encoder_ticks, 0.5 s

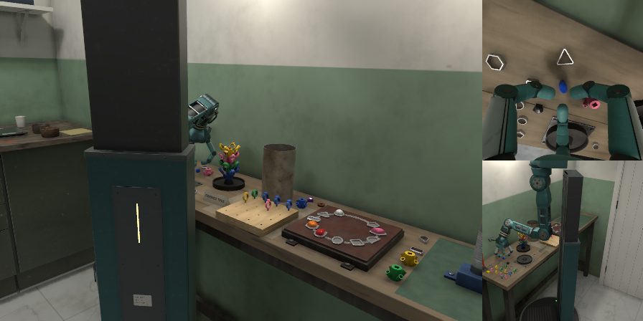R joints 23 -11 114 36 -85 117, 345 -46 877, 0 -1 -100, -75 -66 0, 26, tips 0 -22 136, 18 11 137, -19 11 137. Torso joints 791. Base. Camera -918 -278 1254, 96 5 -27, 6 -100 3
2315,1921,3347,2452,1086,3385,26,0,-22,136,18,11,137,-19,11,137,791,0,0,2048

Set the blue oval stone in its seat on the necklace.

2325,1924,3295,2466,1107,3337,26,0,-22,136,18,10,137,-19,11,137,791,0,0,2048
